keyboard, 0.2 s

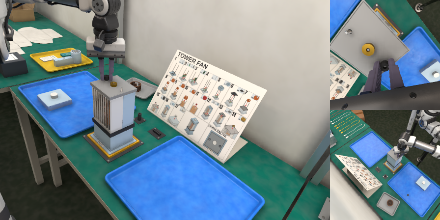R -146 357 693, 0 100 1, -97 0 -22, 15. Base. Camera 607, 7 56 83, 99 -13 0

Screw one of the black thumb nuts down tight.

> e22 x15
